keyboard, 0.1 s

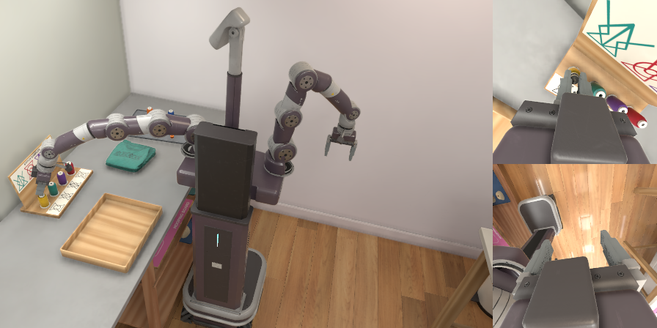R 473 1036 1379, 0 100 0, 97 0 -24, 94. L -788 1208 1242, -37 92 -10, -27 0 96, 16. Base. Camera 1316, 4 63 78, 100 -7 0

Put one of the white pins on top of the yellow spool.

L> f2 x6
